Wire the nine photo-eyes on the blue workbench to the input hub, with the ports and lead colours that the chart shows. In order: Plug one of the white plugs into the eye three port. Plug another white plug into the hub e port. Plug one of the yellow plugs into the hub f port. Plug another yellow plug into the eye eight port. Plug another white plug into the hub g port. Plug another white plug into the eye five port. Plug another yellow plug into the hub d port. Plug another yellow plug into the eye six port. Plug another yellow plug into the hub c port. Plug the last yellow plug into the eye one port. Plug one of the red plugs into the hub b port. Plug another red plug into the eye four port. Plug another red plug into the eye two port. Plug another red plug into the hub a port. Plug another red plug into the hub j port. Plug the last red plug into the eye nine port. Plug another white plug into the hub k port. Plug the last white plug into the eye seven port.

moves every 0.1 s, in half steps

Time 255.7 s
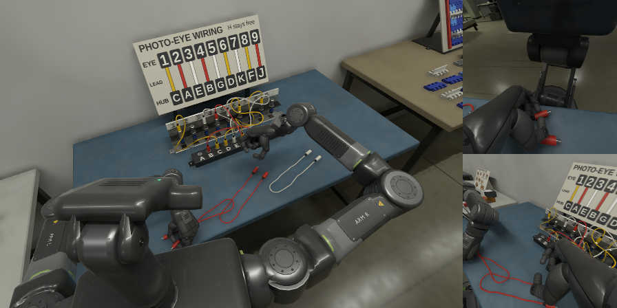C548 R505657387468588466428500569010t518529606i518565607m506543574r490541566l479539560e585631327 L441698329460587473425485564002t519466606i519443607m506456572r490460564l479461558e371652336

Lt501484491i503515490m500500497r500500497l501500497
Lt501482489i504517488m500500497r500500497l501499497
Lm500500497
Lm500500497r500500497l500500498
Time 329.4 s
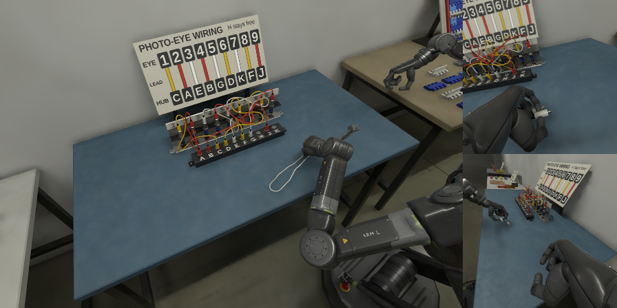C548 R662657468484588456406500534009t517530606i518564607m506544574r490540566l479539560e759633446 L574686416529592528558506419002t518466606i520442608m507455563r490457556l478458551e548672312

L473478541502528553500
L471478545502530555500t502490495i500511493
L471478545502532557500t502488494i501513492
L471478543504532555500t502486493i502515491
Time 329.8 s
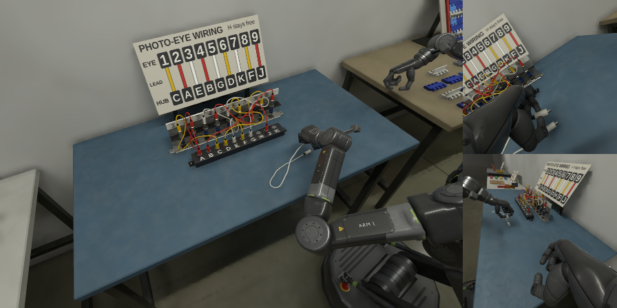C548 R662657468484588456406500534009t517530606i518564607m506544574r490540566l479539560e759633446 L567683425500597526535525410002t519466605i518443607m507455563r490457556l478458551e546668321

L471480541504532557500t502484492i504516490
L471480541504530555500t502482490i504517488
L469480541502530555500i504518488
L469480541502530557500
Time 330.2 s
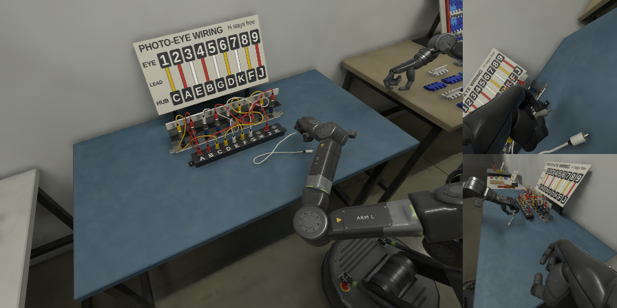C548 R662657468484588456406500534009t517530606i518564607m506544574r490540566l479539560e759633446 L560679434470590531504534406001t519465606i519443607m507455563r490457556l478458551e545665326

L469482541504532557500
L469484541504532557500e491474511
L467484541502532555500
L465484538502530555500
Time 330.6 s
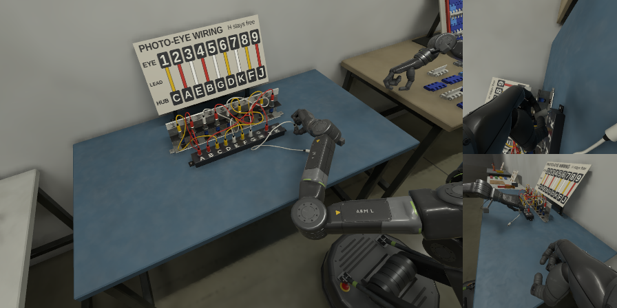C548 R662657468484588456406500534009t517530606i518564607m506544574r490540566l479539560e759633446 L554676442448575540474531408001t519465606i519443608m507455563r490457556l478458551e544660329

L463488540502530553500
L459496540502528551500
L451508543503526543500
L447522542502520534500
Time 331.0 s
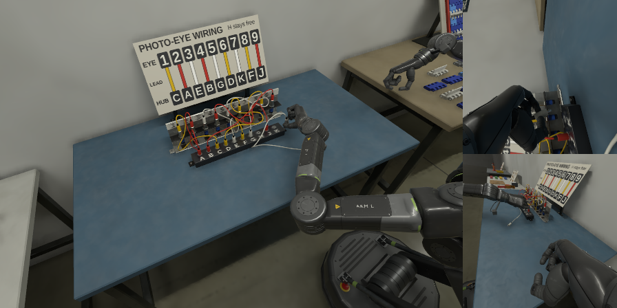C548 R662657468484588456406500534009t517530606i518564607m506544574r490540566l479539560e759633446 L545674452433551554446516418001t519465606i519443608m507455563r490457556l478458551e543656331

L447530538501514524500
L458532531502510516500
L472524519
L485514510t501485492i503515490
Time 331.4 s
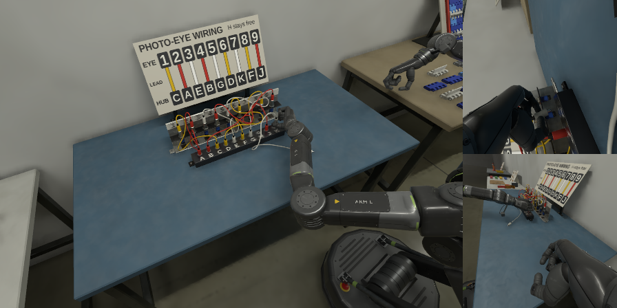C548 R662657468484588456406500534009t517530606i518564607m506544574r490540566l479539560e759633446 L536679459432542559438510422001t519465606i519443607m507455563r490457556l478458551e544656335

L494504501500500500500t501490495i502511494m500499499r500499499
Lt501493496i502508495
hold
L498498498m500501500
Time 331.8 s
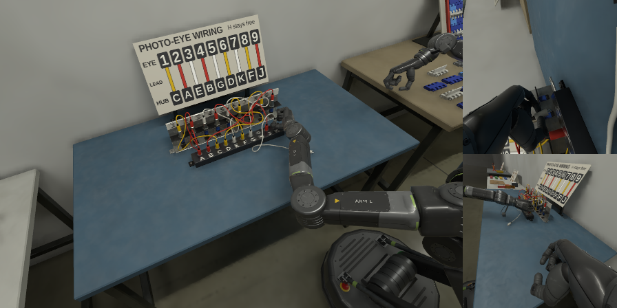C548 R662657468484588456406500534009t517530606i518564607m506544574r490540566l479539560e759633445 L535681460432542559438509422002t519466606i519443608m507454562r490457555l478458551e544656335

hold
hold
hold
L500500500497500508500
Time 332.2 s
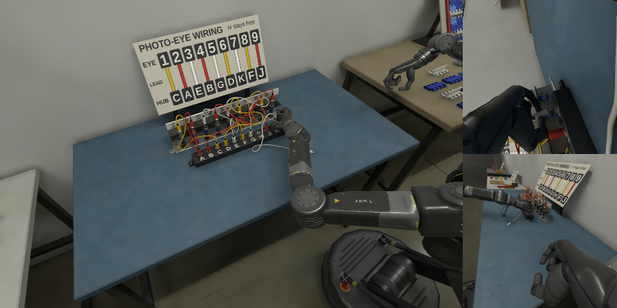C548 R662657468484588456406500534009t517530606i518564607m506544574r490540566l479539560e759633446 L535681460432542559438509422002t519466606i520443608m507455562r490457555l478458551e544656336

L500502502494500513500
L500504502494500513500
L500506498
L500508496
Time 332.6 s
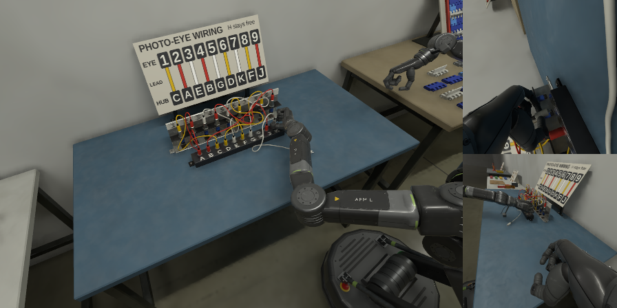C548 R662657468484588456406500534009t517530606i518564607m506544574r490540566l479539560e759633446 L535682460429539558438502422002t519466606i520443608m507455562r490457555l478458551e544656337

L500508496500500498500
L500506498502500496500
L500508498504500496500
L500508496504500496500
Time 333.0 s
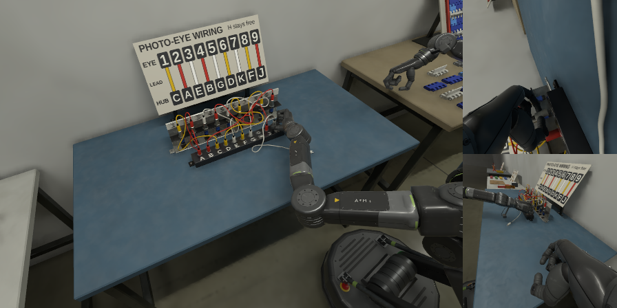C548 R662657468484588456406500534009t517530606i518564607m506544574r490540566l479539560e759633446 L535683460429540558438504422002t519466606i520443608m507455562r490457555l478458551e545658336

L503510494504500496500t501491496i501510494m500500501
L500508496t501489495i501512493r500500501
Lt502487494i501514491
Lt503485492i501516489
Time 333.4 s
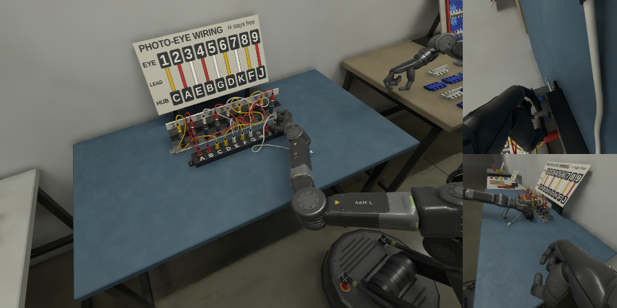C548 R662657468484588456406500534009t517530606i518564607m506544574r490540566l479539560e759633446 L535684460430539560438507422002t517466606i521443608m507455563r490457556l478458551e545660336

Lt504483490i502517488
Lt504481489i503518487
hold
hold
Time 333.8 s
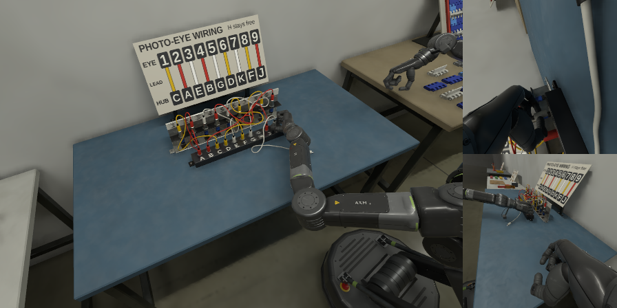C548 R662657468484588456406500534009t517530606i518564607m506544574r490540566l479539560e758633446 L535684460430539559438507422001t517466606i519443607m507455563r490457556l478458551e545660336

hold
hold
L502510498502500496500
L502514498505500494500
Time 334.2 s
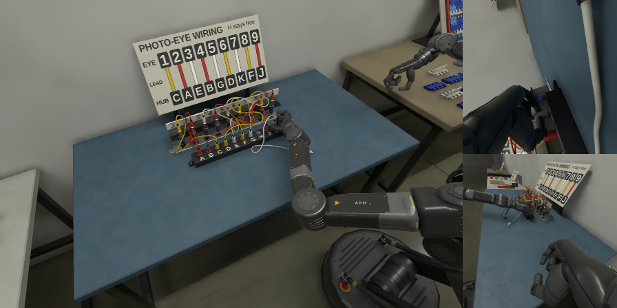C548 R662657468484588456406500534009t517530606i518564607m506544574r490540566l479539560e759633446 L535684460430539560438508422001t517466606i519443607m507455563r490457556l478458551e545660336

L500520498507500495500
L500522498505500494500
L500526498502500496500
L500526498
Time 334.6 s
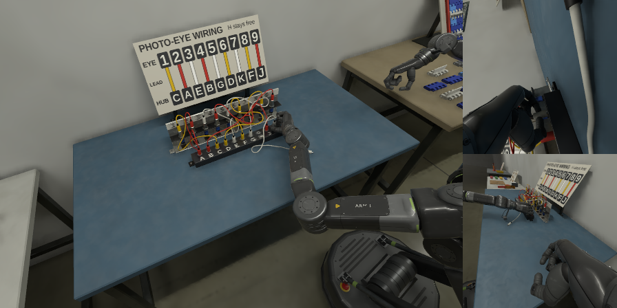C548 R662657467484588456406500534009t517530606i518564607m506544574r490540566l479539560e759633446 L535685460431538562438513423001t515465606i519443607m507455563r490457556l478458551e546663335

L500526500
hold
hold
hold
L502506500489500505500t504490495i502510494
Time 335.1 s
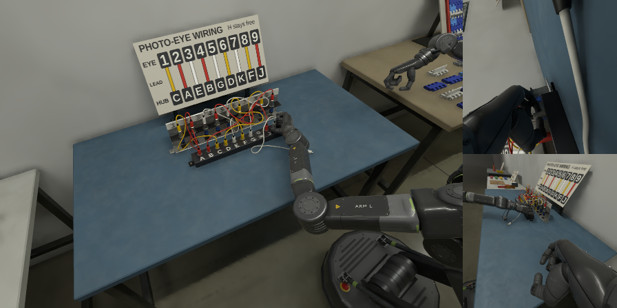C548 R662657467484588456406500534009t517530606i518564607m506544574r490540566l479539560e759633446 L535686460431538561438513423001t515465606i519443607m507455563r490457556l478458551e547664335

L506496501483500512500t500499500i500501500
L506494501485500510500t500501500i500499500
Lt499502500i499498500
Lt499502499i499498500
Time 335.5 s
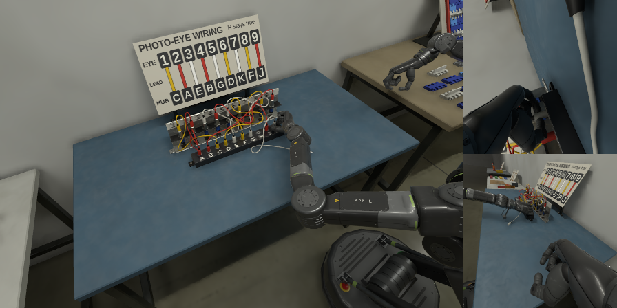C548 R662657468484588456406500534009t517530606i518564607m506544574r490540566l479539560e759633446 L535686460429540558438503422004t516467607i519442608m507455563r490457556l478458551e545658337

L502496498t499503500i499497500
L509494493t499504501i500496500
L518490484t499503500i500497500
L536480468498498498500t500501499i500498500m500500501r500501501l500500501
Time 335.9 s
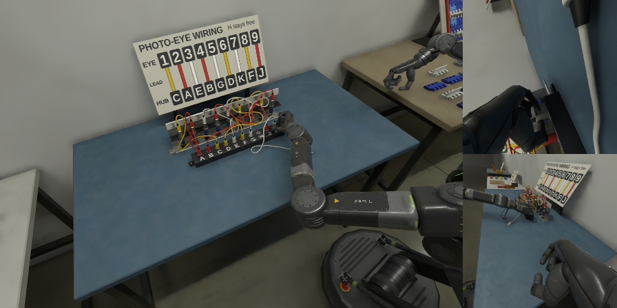C548 R662657468484588456406500534009t517530606i518564607m506544574r490540566l479539560e759633446 L537685459429540558437503422010t515472607i518438608m507455563r490457556l478458551e545659336

L552466454495496493500t501499499i499498500m500501505r500502503l500502504
L567448439490492485500t502498500m500501506r500503504l501503504
L572438432483488476500m500500506r500502506l500501504e482456482
L559438426478484467500m500500506r500500504l500500502e480446484
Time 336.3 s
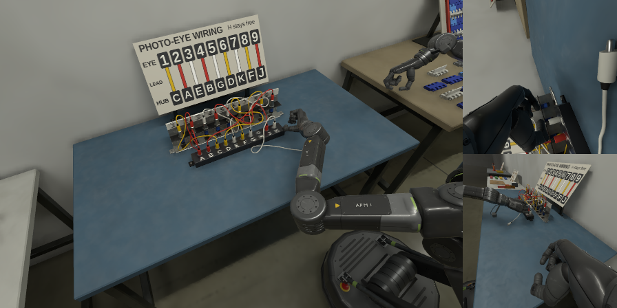C548 R662657468484588456406500534009t517530606i518564607m506544574r490540566l479539560e759633445 L549677448431550552441503419009t517470606i518436608m507456569r490460561l478461555e542655331

L539448424473480459500t501500500m500500505r500500504l500500502
L517460423469478450500
L501464424468476446500r500500502l501500502
L493468425470476444500m500500501r500500502
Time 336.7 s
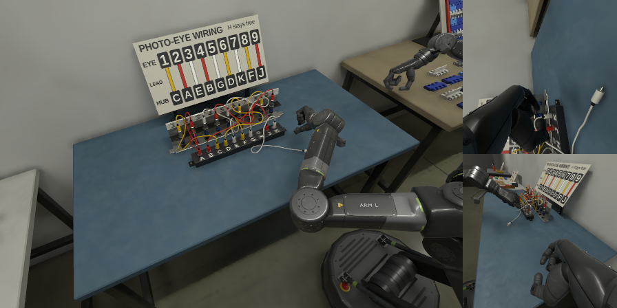C548 R662657468484588456406500534009t517530606i518564607m506544574r490540566l479539560e759633446 L555670435442574534452503412009t517470606i518436608m507456573r490460564l478461557e539645327

L491468424474476443500l500500502
L491470424477476441500
L489472424479476439500l500500501
L489472424481476439500l501500501
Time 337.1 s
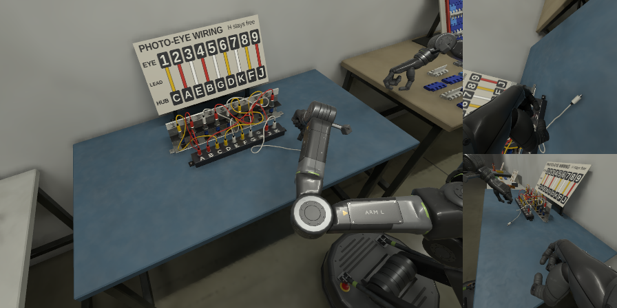C548 R662657468484588456406500534009t517530606i518564607m506544574r490540566l479539560e759633446 L554665420470595512468502405009t517470606i518436608m507456574r490460566l478461559e538641319

L489472422483476438500
L489474422487476438500
L487478422489476438500
L487478422491476441500
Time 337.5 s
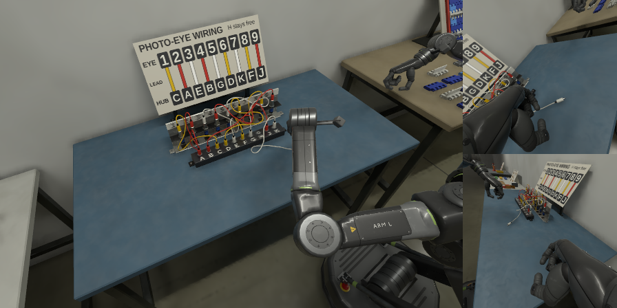C548 R662657468484588456406500534009t517530606i518564607m506544574r490540566l479539560e759633446 L553661404510599500484502401009t517470606i518436608m507456574r490460566l479461559e538639306

L490480428494478445500
L492484445497484457500
L494490463497490470500
L498494482498494484500
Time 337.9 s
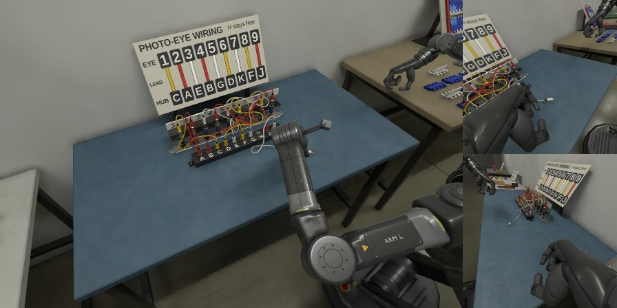C548 R662657467484588456406500534009t517530606i518564607m506544574r490540566l479539560e759633446 L553657391544590500499501400009t517470606i518436608m507456574r490460566l479461559e540638294

hold
hold
hold
hold
B503503500
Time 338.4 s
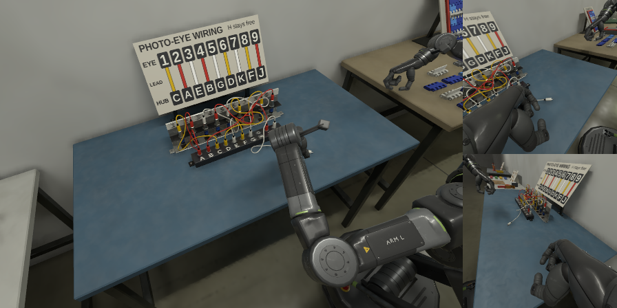C548 R662657468484588456406500534009t517530606i518564607m506544574r490540566l479539560e759633446 L553657390547588500500500400009t517470606i518436608m507456574r490460566l479461559e540638293

B513511501
B525521502
B535529503
B538532504
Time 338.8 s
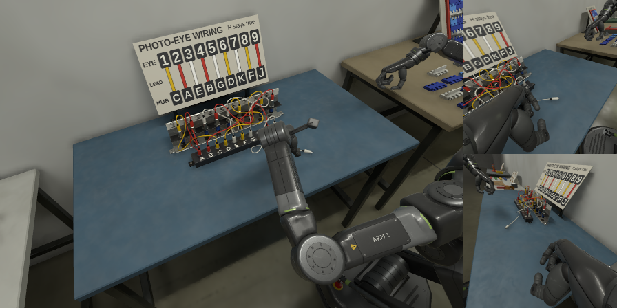C548 R654656469484588456406500534009t517530606i518564607m506544574r490540566l479539560e747633449 L545656392546589500500500400009t517470606i518436608m507456574r490460566l479461559e530638295

B535530504
B525522502
B511510500
L517490494
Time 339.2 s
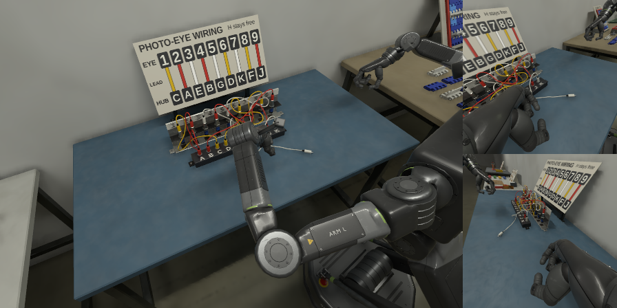C548 R633657474486588456405501532009t517530606i518564607m506544574r490540566l479539560e733633453 L525658396548588500501500400009t517470606i518436608m507456574r490460566l479461559e516638298

hold
hold
hold
hold
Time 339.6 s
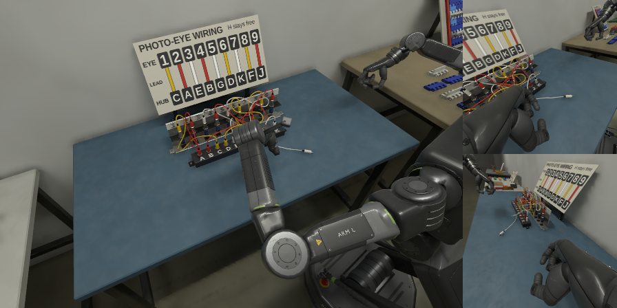C548 R637657473484588456406500533009t517530606i518564607m506544574r490540566l479539560e733633453 L529656395546589501501500400009t517470606i518436608m507456574r490460566l479461559e517638298

hold
hold
hold
hold
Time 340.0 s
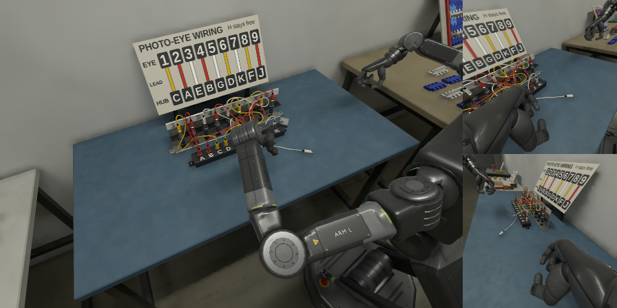C548 R636657474485588456405500533009t517530606i518564607m506544574r490540566l479539560e733633453 L527657395547588500501500400009t517470606i518436608m507456574r490460566l479461559e516638298

hold
L511506507500502500500t500502500i500498500
L526516519500506500500
L548534538500514500500t500502500
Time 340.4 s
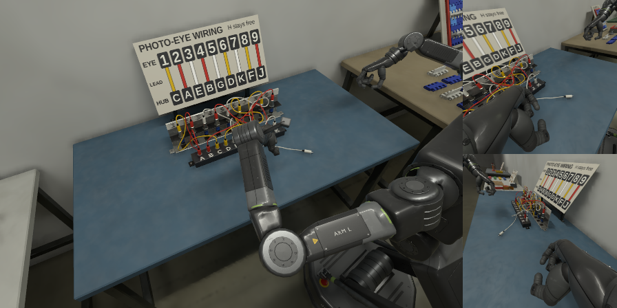C548 R636657474485588456405500533009t517530606i518564607m506544574r490540566l479539560e733633453 L530658397547588500499500400011t517472606i518434608m507456574r490460566l479461559e516639299

L566546554500518500500
L579556565500520500500
L585558568500522500500
L587560568500522500500
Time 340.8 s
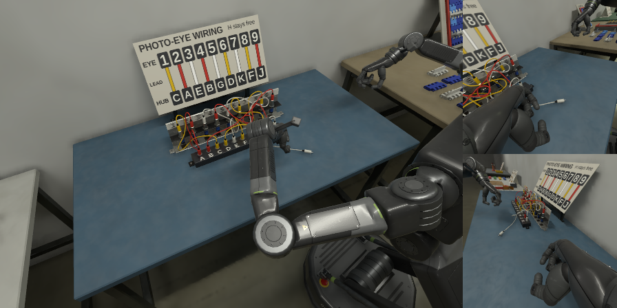C548 R636657474485588456406500533009t517530606i518564607m506544574r490540566l479539560e733633453 L544669408546588493486500401012t518472606i518434608m507456574r490460566l479461559e515646313

L583558566502522500500e504536585
L580560561502520500500e509534582
L568558554502518500500e514532572
L546560536500514500500
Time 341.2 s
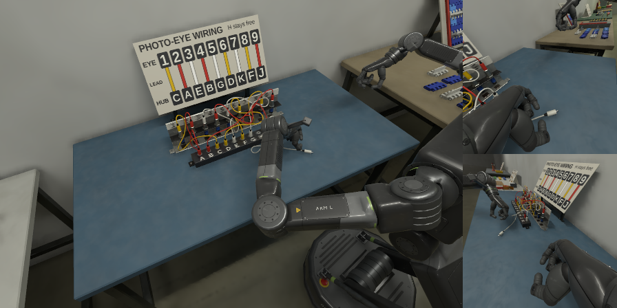C548 R636657474485588456405500533009t517530606i518564607m506544574r490540566l479539560e733633453 L560681421545588486472500404012t518472606i518434608m507456574r490460566l479461559e516653329

L524556517500510500500
L507544505502506500500
L502528498
L500512498
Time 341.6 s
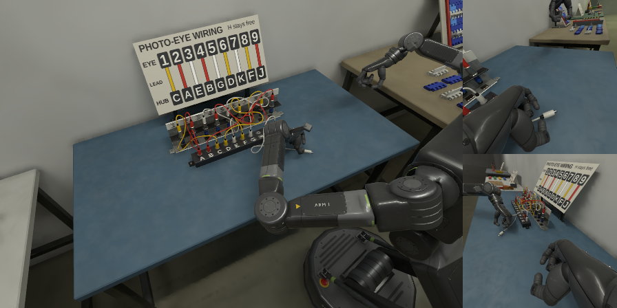C548 R636657474485588456405500533009t517530606i518564607m506544574r490540566l479539560e733633453 L563690423544588484467500406012t518472606i518434608m507456574r490460566l479461559e518658332

hold
hold
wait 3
L498496496
hold
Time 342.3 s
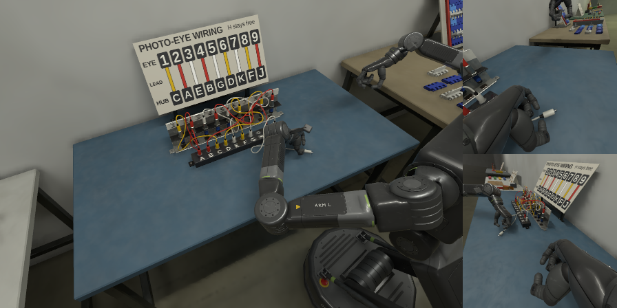C548 R636657474485588456406500533009t517530606i518564607m506544574r490540566l479539560e733633453 L563691423544588485467500406012t518472606i518434608m507456574r490460566l479461559e519658332

hold
hold
L508502499
L516508500
L526518501
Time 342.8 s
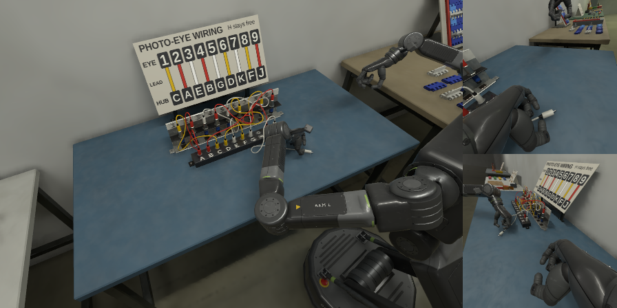C548 R636657474485588456405500533009t517530606i518564607m506544574r490540566l479539560e733633453 L564691423544588485467500406012t518472606i518434608m507456574r490460566l479461559e519659332

L528524501
L522528499
L510526497
L502520498
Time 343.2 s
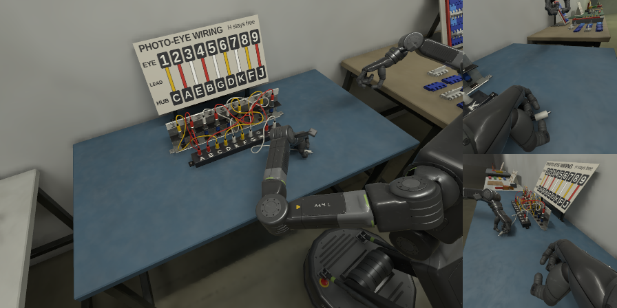C548 R636657474485588456405500533009t517530606i518564607m506544574r490540566l479539560e733633453 L568696424544588485467500406012t518472606i518434608m507456574r490460566l479461559e520661333

L500512498
L500506498
hold
hold
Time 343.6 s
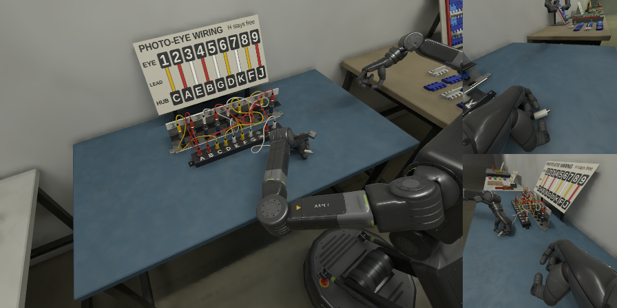C548 R636657474485588456405500533009t517530606i518564607m506544574r490540566l479539560e733633453 L568698424544588485467500406012t518472606i518434608m507456574r490460566l479461559e520662333

hold
Lt500495500i501505500
hold
Li500505500
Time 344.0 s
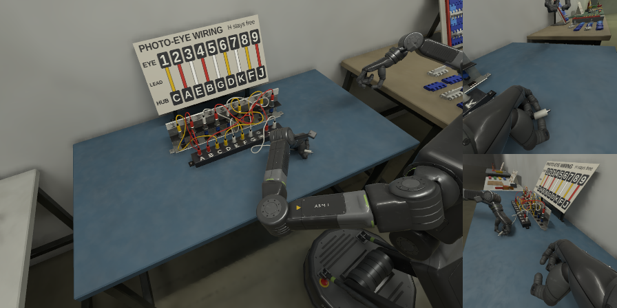C548 R636657474485588456405500533009t517530606i518564607m506544574r490540566l479539560e733633453 L568698424544588485467500406006t518469606i518438608m507456574r490460566l479461559e520662333

Li500505500
Li500505500
Lt500498500i501505500
Lt500499499i501503498
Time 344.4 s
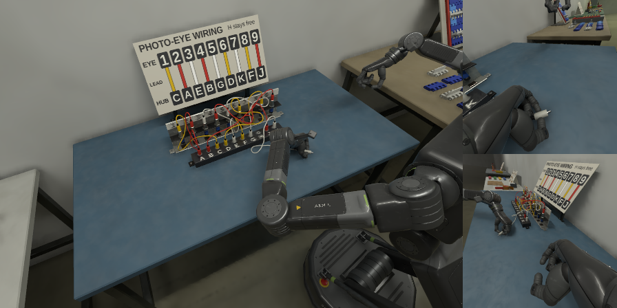C548 R636657474485588456406500533009t517530606i518564607m506544574r490540566l479539560e733633453 L568698424544588485467500406004t518468606i518442608m507456574r490460566l479461559e520662333

Lt501490495i502509494m500500498r500500498l500500498
Lt502483490i503515489m500500497r500500497
Lt501486493i502512493m500500497l500500497
Lt501488495i502511495m500500497r500500497
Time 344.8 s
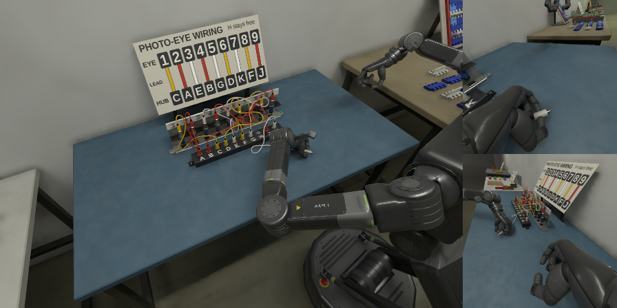C548 R636657474485588456405500533009t517530606i518564607m506544574r490540566l479539560e733633453 L568699424544588485467500406001t518466605i519443607m507456571r490460564l479460557e520662333

Lt501492497i501508497m500500497r500500497l501499498
Lm500500497l501499498
Lm500500497r500500497l500499498
Lm500500497l500500498
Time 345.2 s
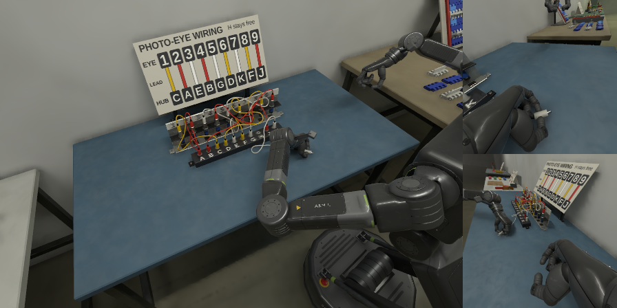C548 R636657474485588456406500533009t517530606i518564607m506544574r490540566l479539560e733633453 L568699424544588485467500406001t518466606i519443608m507456567r490460560l479459554e520662333

L500498498m500500497r500500497l500500498
L500492498
L500482498m500500497r499499498l500499498
L500468498500500500500
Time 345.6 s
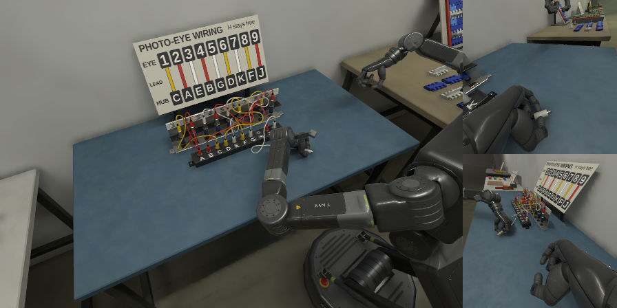C548 R636657474485588456405500533009t517530606i518564607m506544574r490540566l479539560e733633453 L568697424544588485467500406002t518466606i519443608m507456564r490459557l479459552e520662333

L500456498
L500452498m500499499r500499499
L500456498
L500470496
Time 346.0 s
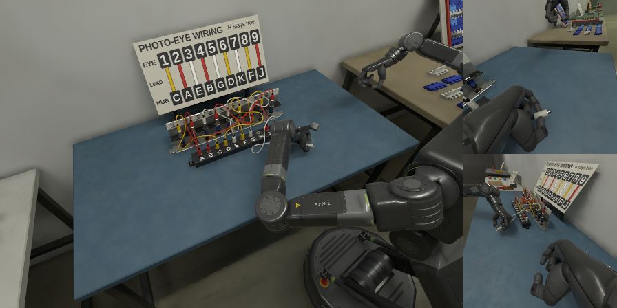C548 R636657474485588456405500533009t517530606i518564607m506544574r490540566l479539560e733633453 L568688424544588485467500406002t518466606i519443608m507455562r490458557l478459551e519659334

L498484496
L498494498r500498499
hold
hold
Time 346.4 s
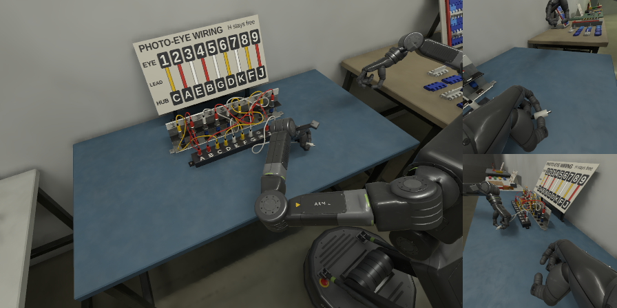C548 R636657474485588456405500533009t517530606i518564607m506544574r490540566l479539560e733633453 L568687424544588484467500406002t518466606i519443608m507455562r490457556l478459551e519658334

L493492505503502506500
L482482514508506517500e494478515
L465468526514512532500
L451458537519518542500
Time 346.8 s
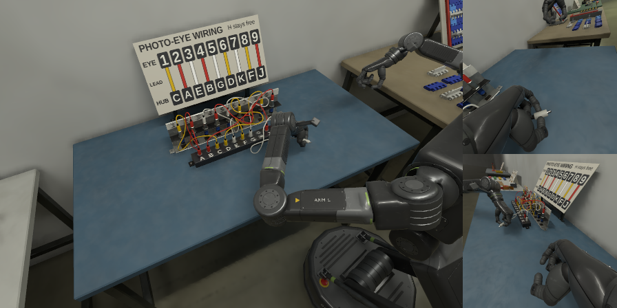C548 R636657474485588456405500533009t517530606i518564607m506544574r490540566l479539560e733633453 L563684428530595488462501408002t518466606i519443608m507455562r490457556l478459551e518654337

L442450546525522549500
L440450549528522552500
L438450549532522552500
L436452547534522552500t502491496
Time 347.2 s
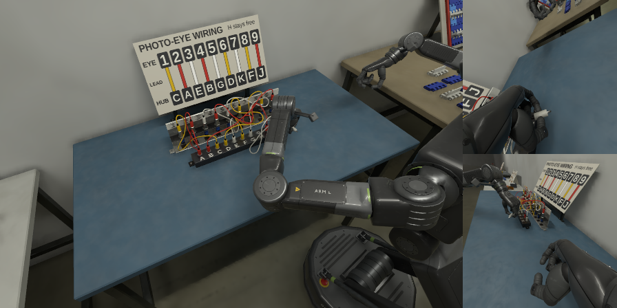C548 R636657474485588456405500533009t517530606i518564607m506544574r490540566l479539560e733633453 L551676437500600503449503414002t518466606i519443608m507455562r490457556l478459551e518647344

L436452545537522549500t502489494i501510494
L434452547539522549500t502491496i501508496
L432454547539522547500t501490495i501509495e496486496
L432454547541522545500t501491496i501508496e495492489
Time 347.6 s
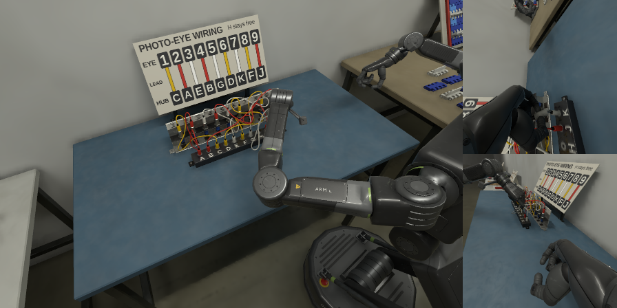C548 R636657474485588456405500533009t517530606i518564607m506544574r490540566l479539560e733633453 L536665450468588534433504425002t519466606i518443607m507455562r490457556l478459551e517644345

L432456545544522541500t501490495i501509495
L432458545546524539500t501488494i502511494
L432464547546522537500t502486493i503513493
L434474549544520533500t502484491i503514491
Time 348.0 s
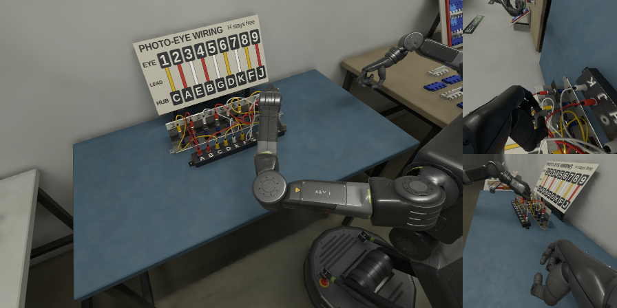C548 R636657474485588456406500533009t517530606i518564607m506544574r490540566l479539560e733633453 L522657461456563563421506438001t519466606i518443608m507455562r490457556l478459551e517645343

L439496555539516527500t502483490i504516490
L447514558532514522500
L459528556522510515500
L469532545515506510500t501483490i504517489l500499499
